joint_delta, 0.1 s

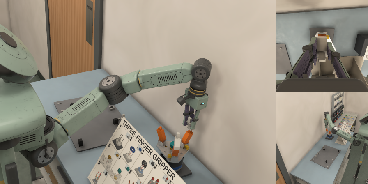R joints -13 112 75 57 79 113 136, 799 -180 231, 1 0 -100, -7 -100 0, 21. Torso joints 616. Base. Camera -15 -936 1014, 49 70 -52, 84 -53 9

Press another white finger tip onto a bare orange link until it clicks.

R498497500505500498497489 B500500500
